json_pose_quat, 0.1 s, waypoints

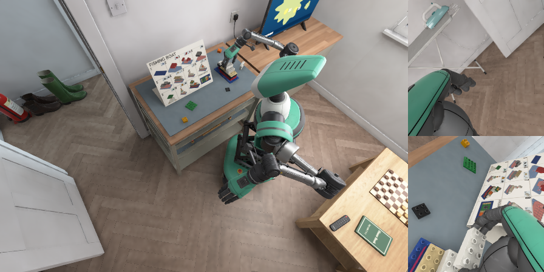R 380 -390 139, 6 -4 -100, 67 74 1, 59, tips 15 10 125, 24 84 126, 6 84 126, -10 43 56, -22 42 51. L 243 499 266, 0 1 -100, -77 -64 -1, 96, tips 15 12 123, 21 -106 124, 4 -106 125, -13 -107 122, -28 -104 102. Base. Camera 358 696 1054, 6 -46 -88, -97 -22 4
{"right": {"position": [0.380, -0.390, 0.139], "rotation": [0.034, 0.361, 0.932, -0.009], "gripper": 0.059, "thumb": [0.015, 0.010, 0.125], "index": [0.024, 0.084, 0.126], "middle": [0.006, 0.084, 0.126], "ring": [-0.010, 0.043, 0.056], "little": [-0.022, 0.042, 0.051]}, "left": {"position": [0.243, 0.499, 0.266], "rotation": [0.004, -0.905, 0.426, 0.001], "gripper": 0.096, "thumb": [0.015, 0.012, 0.123], "index": [0.021, -0.106, 0.124], "middle": [0.004, -0.106, 0.125], "ring": [-0.013, -0.107, 0.122], "little": [-0.028, -0.104, 0.102]}, "base": [0.000, 0.000, 0.000]}

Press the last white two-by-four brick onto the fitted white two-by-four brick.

{"right": {"position": [0.381, -0.390, 0.139], "rotation": [0.036, 0.362, 0.931, -0.010], "gripper": 0.045, "thumb": [0.015, 0.023, 0.124], "index": [0.023, 0.079, 0.126], "middle": [0.007, 0.077, 0.124], "little": [-0.021, 0.041, 0.052]}, "left": {"position": [0.245, 0.500, 0.265]}, "base": [-0.009, -0.012, 0.016]}
